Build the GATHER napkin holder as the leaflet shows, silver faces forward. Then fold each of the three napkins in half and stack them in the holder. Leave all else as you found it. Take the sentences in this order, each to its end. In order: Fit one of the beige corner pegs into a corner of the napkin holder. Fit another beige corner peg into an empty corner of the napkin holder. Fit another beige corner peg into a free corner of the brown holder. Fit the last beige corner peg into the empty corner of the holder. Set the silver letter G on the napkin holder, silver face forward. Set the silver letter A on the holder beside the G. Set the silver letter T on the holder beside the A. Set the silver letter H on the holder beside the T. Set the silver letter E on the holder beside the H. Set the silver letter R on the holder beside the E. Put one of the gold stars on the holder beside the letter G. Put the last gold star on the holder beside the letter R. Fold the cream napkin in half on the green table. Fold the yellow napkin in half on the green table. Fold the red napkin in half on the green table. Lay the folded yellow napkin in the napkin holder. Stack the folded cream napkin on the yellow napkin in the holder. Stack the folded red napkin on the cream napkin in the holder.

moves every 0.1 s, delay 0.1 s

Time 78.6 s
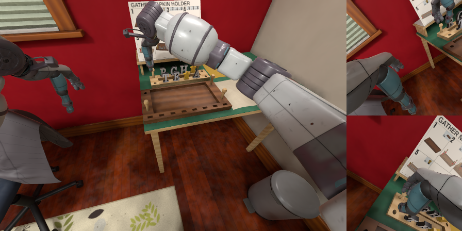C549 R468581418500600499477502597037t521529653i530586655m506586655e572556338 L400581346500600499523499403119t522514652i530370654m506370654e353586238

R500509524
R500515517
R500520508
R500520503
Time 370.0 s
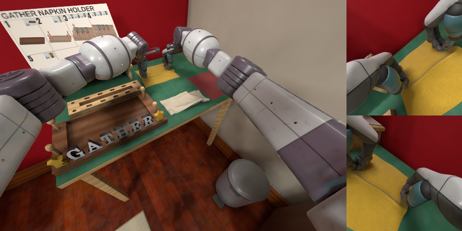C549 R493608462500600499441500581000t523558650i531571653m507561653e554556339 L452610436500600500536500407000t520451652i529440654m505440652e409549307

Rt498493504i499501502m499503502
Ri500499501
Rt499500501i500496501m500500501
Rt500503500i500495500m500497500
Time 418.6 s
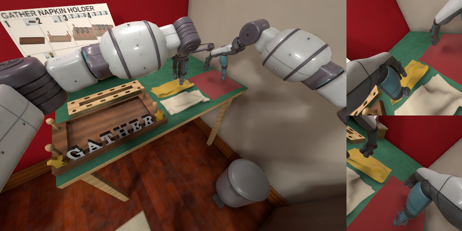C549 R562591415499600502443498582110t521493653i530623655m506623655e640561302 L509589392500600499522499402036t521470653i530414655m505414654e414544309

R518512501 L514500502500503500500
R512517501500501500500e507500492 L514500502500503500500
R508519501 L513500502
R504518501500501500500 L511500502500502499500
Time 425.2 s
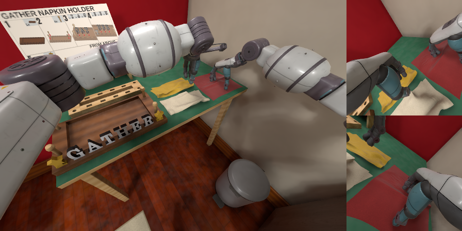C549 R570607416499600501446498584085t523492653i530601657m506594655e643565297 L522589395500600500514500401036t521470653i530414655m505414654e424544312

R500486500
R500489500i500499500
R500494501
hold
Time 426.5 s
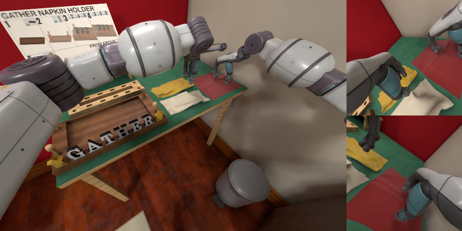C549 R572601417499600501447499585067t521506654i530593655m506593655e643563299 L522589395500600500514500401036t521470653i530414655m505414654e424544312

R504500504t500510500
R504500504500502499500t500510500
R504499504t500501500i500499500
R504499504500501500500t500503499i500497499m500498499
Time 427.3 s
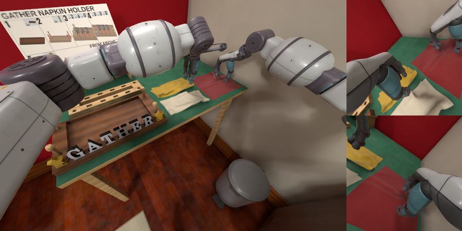C549 R575600421500600501451499587052t522520654i530592655m506593654e642563300 L522589395500600500514500401036t521470653i530414655m505414654e424544312

R504499504t500501500m500501500
R504499504500501500500
R504499504500502500500
R504499504
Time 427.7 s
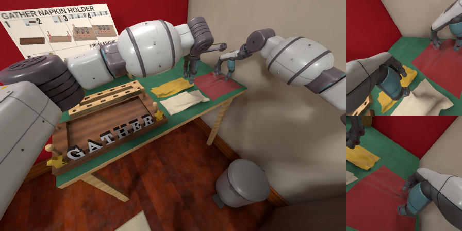C549 R577600422499600501453499588050t522522653i530593655m506593654e641563300 L522589395500600500514500401036t521470653i530414655m505414654e424544312

R504499505500502500500
R504499505
R504499504500502499500
R505499504
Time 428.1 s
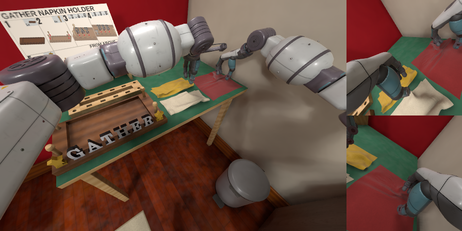C549 R578600424499600500455499589050t522522653i530593655m506593654e640563301 L522589395500600500514500401036t521470653i530414655m505414654e424544312

R505500504500501500500
R504500504500501500500
R504500505500502500500
R504499505500502500500
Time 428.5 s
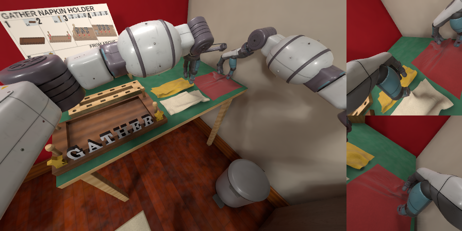C549 R580599426500600500457500590050t522522653i530593655m506593654e640563302 L522589395500600500514500401036t521470653i530414655m505414654e424544312

R504499504500502500500
R504500504
R504502504500502500500
R503504503
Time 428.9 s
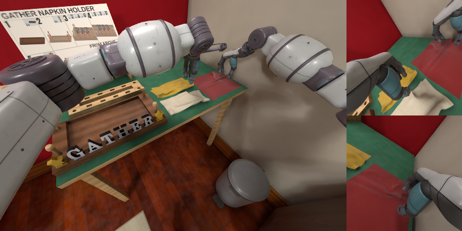C548 R582599428500600500459500591050t522522653i530593655m506593654e639563303 L522589395500600500514500401036t521470653i530414655m505414654e424544312

R501504502
R500504501500501499500
hold
hold
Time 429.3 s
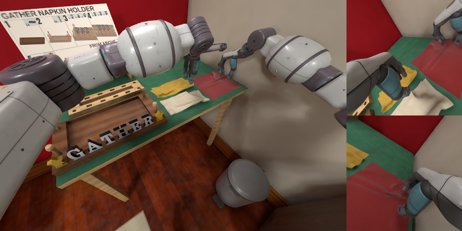C549 R583601429500600500461500592050t522522653i530593655m506593654e639563303 L522589395500600500514500401036t521470653i530414655m505414654e424544312

hold
R500502500
R500505500
R500508500500500501500
R500509501
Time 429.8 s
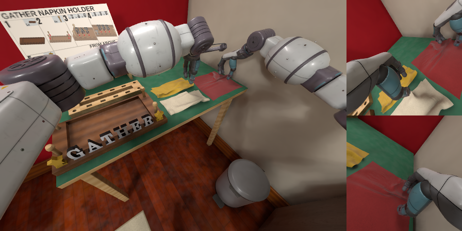C549 R583602429500600500461500592050t522522653i530593655m506593654e639563303 L522589395500600500514500401036t521470653i530414655m505414654e424544312

R501510501e502500498
R501509501
R501507501
R500506500
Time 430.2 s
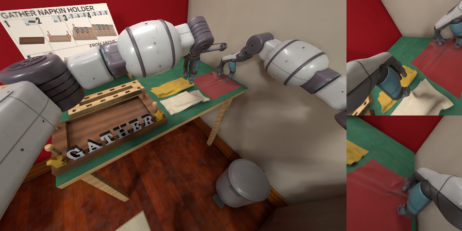C549 R583605429500600500461500592050t522522653i530593655m506593654e639564302 L522589394500600500514500401036t521470653i530414655m505414654e424544312

R500504500
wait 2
R500500500
hold
R500501500
hold
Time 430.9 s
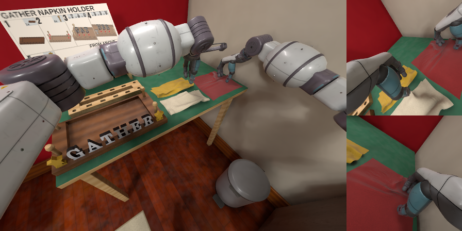C549 R583607429500600500461500592050t522522653i530593655m506593654e639564302 L522589394500600500514500401036t521470653i530414655m505414654e424543312

R500502500
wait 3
R500502500t500504500i500496500m500497500
Rt500505500i500495500m500496500
Ri500495500m500496500
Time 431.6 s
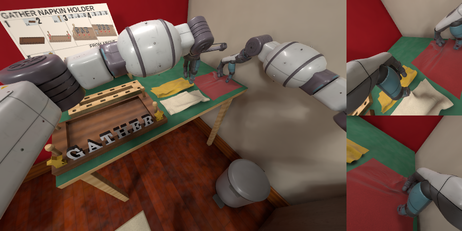C548 R583607429500600500461500592050t522523653i530593655m506592654e639565302 L522589395500600500514500401036t521470653i530414655m505414654e424543312

Rt500506500i500495500m500496500
R500501501i500495500m500496500
Rt500506500i500494500m500496501
Rt500506500i500494500m500496501
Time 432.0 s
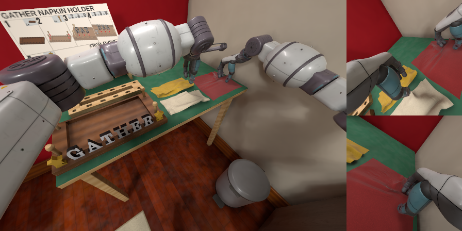C548 R583607429500600500461500592040t522526654i530586655m506587654e639564302 L522589395500600500514500401036t521470653i530414655m505414654e424543312

Rt500507500i500494500m500495500
R500502500t500506500i500494500m500494500
Rt500506500i500494500m500494500
Rt500507500i500494500m500494500
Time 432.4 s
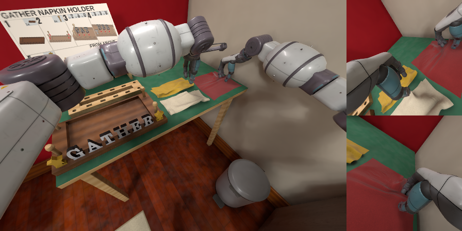C548 R583607429500600500461500592027t522532654i530579655m506581655e639564302 L522589395500600500514500401036t521470653i530414655m505414654e424543312

Rt500508499i500494499m500494499
R500501501t500509499i500494500m500494500
Rt500509499i500495500m500495500
Rt500507499i500495500m500495500
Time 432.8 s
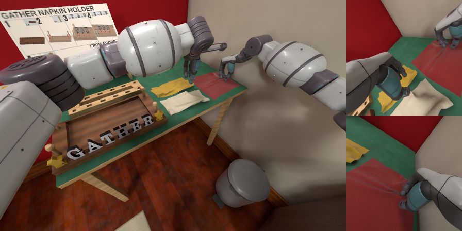C548 R583607429500600500461500592014t522538654i530571655m506574655e639564302 L522589395500600500514500401036t521470653i530414655m505414654e424543312

R500501500t500506500i500494500m500494500
Rt500506500i500494500m500494500
R500502500t500506500i500493499m500494500
R500502500t500508499m500494499
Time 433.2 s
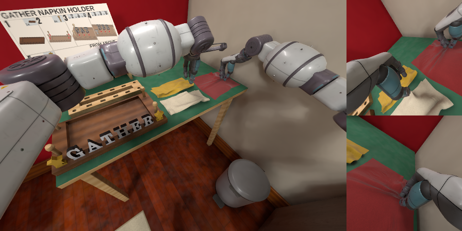C548 R583607429500600500461500592003t522544654i530567656m506568655e639564302 L522589395500600500514500401036t521470653i530414655m505414654e424543312

Rt500505498m500499499
Rt500510497i499492497m500497498
Rt500514496i499489496m500496498
Rt501517495i499488496m500495498
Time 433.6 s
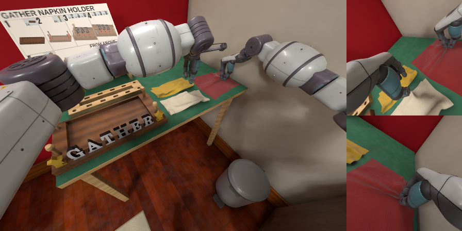C548 R583607429499600500461500592000t522546654i530564655m506563654e639565302 L522589395500600500514500401036t521470653i530414655m505414654e424543312

hold
hold
hold
R501502500 L503501502t500503500i500497500m500496500e503496501
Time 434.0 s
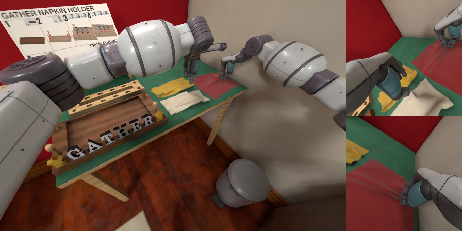C548 R583607429499600500461499592000t521547654i530564655m506561654e639564302 L522589395500600500514500401036t521470653i530414655m505414654e424543312

R501501500 L506502504t500506500i500493500m500493500
R501499500 L510502505t500506500
R501498500 L511503506501501500500
R500496500 L513503507t500502500
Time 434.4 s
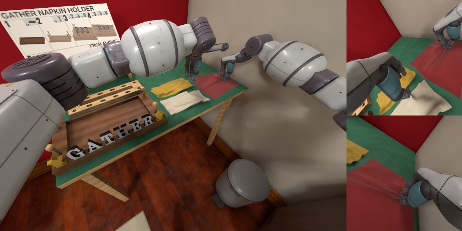C549 R583606429500600500461500592000t521547654i530564655m506561653e639564302 L525590396500600499514499401048t521476653i530407655m505408654e426543313

R500495500 L514504508
R500494500 L516504509
R500494500 L518504509500501500500
R500494500 L519504510e520497503
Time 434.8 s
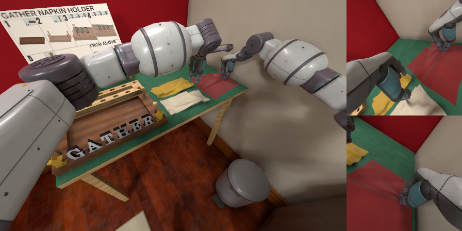C549 R583604429500600500461500592000t521547654i530563655m506561653e639564303 L531591399500600500513500401049t521477653i530407655m505407654e433544314

R500493500 L519505510e520490503
R500493500 L519505511e521484503
R500493500 L519504511e522491502
R500494500 L518504510501501499500e521498502
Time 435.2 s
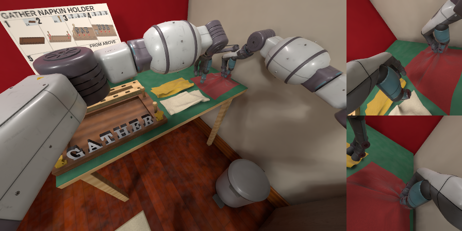C549 R583602429500600500461500592000t521547654i530563655m506561653e639563303 L539593404499600500512500401050t521477653i530407655m505407654e442540316

R500494500 L517505510e519502501
R500494500 L515506509
R500494500 L514508507
R500495500 L510509505500501500500
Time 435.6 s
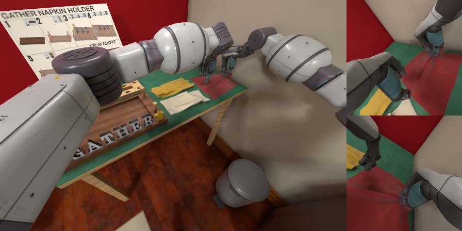C549 R583599429500600500461500592000t521547654i530563655m506561653e639562303 L546596408500600500511500401050t521477653i530407655m505407654e451540316

R500496500 L505511503
R500497500 L502511501
R500497500 L500509500501500500500
L500505500
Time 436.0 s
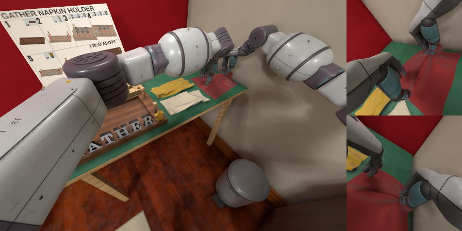C549 R583598429500600500461500592000t521547654i530563655m506561653e639562303 L548599409500600500510500401050t521477653i530407655m505407654e454543316

hold
hold
hold
hold
hold
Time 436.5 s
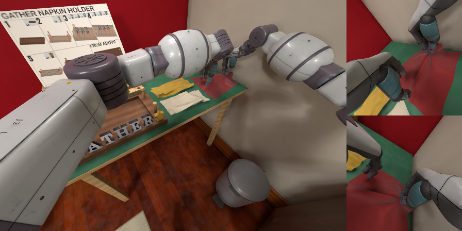C549 R583598429500600500461500592000t521547654i530563655m506561653e639562303 L548601409500600500510500401050t521477653i530407655m505407654e454544316

hold
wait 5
L500502500
L501505500
L501508500
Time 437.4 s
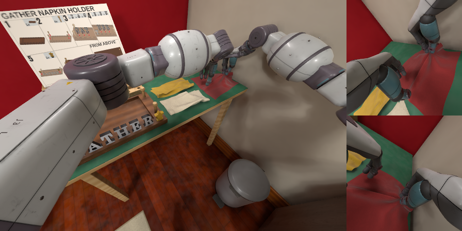C549 R583598429500600500461500592000t521547654i530563655m506561653e639562303 L548601409500600500510500401050t521477653i530407655m505407654e454544316

L501509500
L501510501
L502511501e503503500
L502511500e503502500
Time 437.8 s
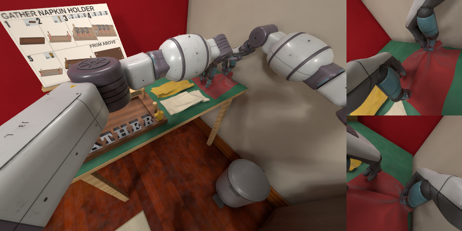C549 R583598429500600500461500592000t521547654i530563655m506560653e639562303 L548605409500600500510500401050t521477653i530407655m505407654e455546316

L501509500
L501507500499500500500
L501506500
L501503500
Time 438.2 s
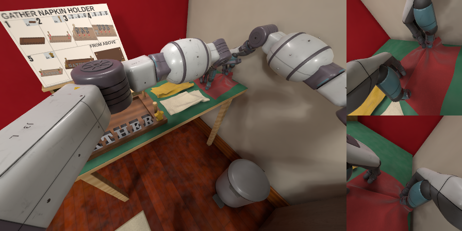C548 R583598429500600500461500592000t521547654i530563655m506560653e639562303 L549609409500600499510499401050t521477653i530407655m505407654e456547316

hold
L500500500
hold
hold
hold
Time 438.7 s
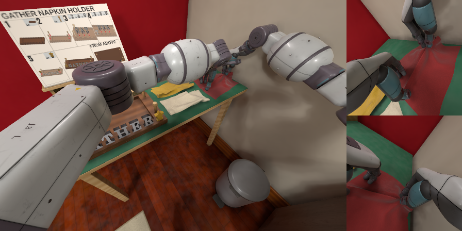C549 R583598429500600500461500592000t521547654i530563655m506560653e639562303 L549609409500600499510499401050t521477653i530407655m505407654e456548316

L500501500
hold
L500501500
L500501500
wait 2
Lt500497500i500502500m500502500
L500502500t500495500i500505500m500505500
L500502500501500500500t500495500
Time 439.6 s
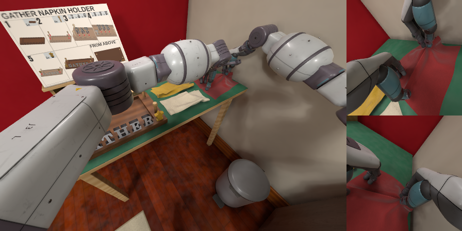C548 R583598429500600500461500592000t521547654i530563655m506560653e639562303 L549609409500600500510500401049t521476653i530407655m505408654e456548316

L500501499t500495500i500505500m500505500
Li500505500m500505500
Lt500496500i500505500m500505500
Lt500495500i500505500m500505500
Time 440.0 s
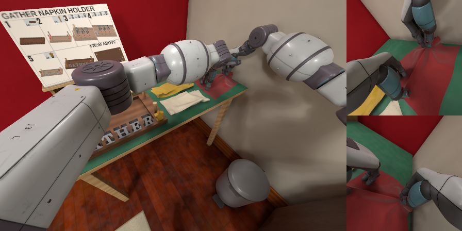C548 R583598429500600500461500592000t521547654i530563655m506560653e639562303 L549609409500600500510500401039t521473653i530413655m505414654e456548316

L500502501500500500500t500494500i500505500m500505500
Lt500493500i500505500m500505500
Lt501493499i500506500m500505500
L499501501t501492499i500506500m500505500
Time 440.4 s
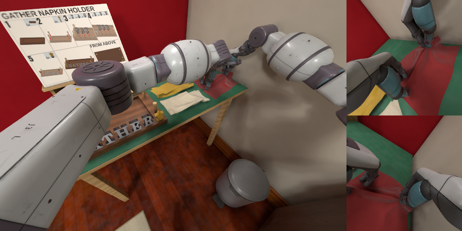C548 R583598429500600500461500592000t521547654i530563655m506560653e639562303 L549609409500600500510500401030t521471654i530419655m506421654e456548316

Lt501492499i500506500m500505500
L500501501i500506500m500505500
Lt500495500i500506500m500505500
Lt500496500i500507499m500505500
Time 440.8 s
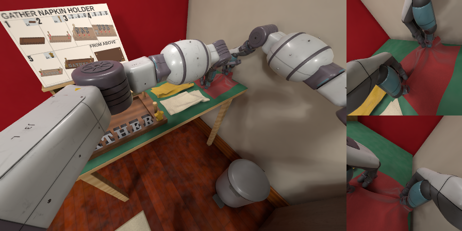C549 R583598429500600500461500592000t521547654i530563655m506560653e639562303 L549609409500600500510500401017t522464653i530425655m506427654e456548315

Lt500496500i500508499m500505500
L500502500t500495500i500507499m500505500
Lt500495500i500505500m500505500
L500501501t500494500i500505500m500505500
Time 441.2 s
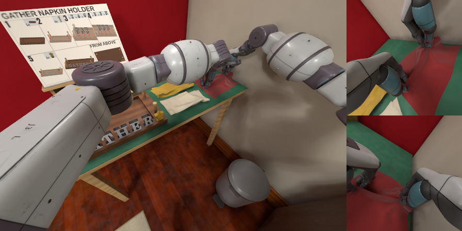C548 R583598429500600500461500592000t521547654i530563655m506560653e639562303 L549609409500600500510500401005t521459653i530435655m505434655e456548316

Lt500493500m500504500
Lt500492499
L499502501500500500500t500494499
Lt501490497i500507498m501503499
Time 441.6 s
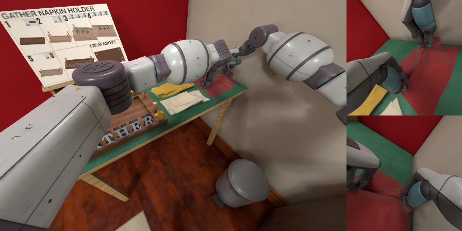C548 R583598429500600500461500592000t521547654i530563655m506560653e639562303 L549609409500600500510500401000t521456655i530436655m505439655e456548316

Lt501485495i499510496m501504498
Lt501484495i499511496m500504498
hold
hold
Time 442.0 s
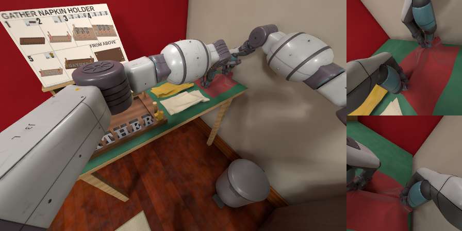C548 R583598429500600500461500592000t521547654i530563655m506560653e639562303 L549609409500600500510500401000t521456654i530439654m506440654e456548316

hold
hold
hold
hold
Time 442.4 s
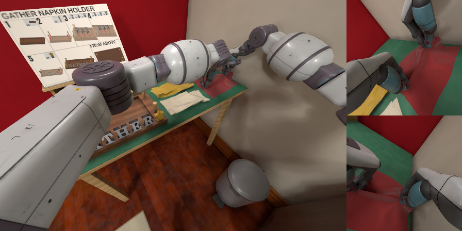C548 R583598429500600500461500592000t521547654i530563655m506560653e639562303 L549609409500600500510500400000t521455654i530438655m505441654e456548316

hold
hold
hold
hold
hold
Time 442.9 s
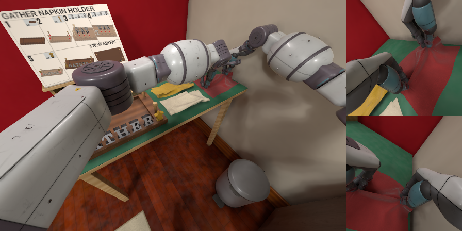C548 R583598429500600500461500592000t521547654i530563655m506560653e639562303 L549609409500600500510500400000t521455654i530438655m505441654e456548316

hold
hold
hold
hold
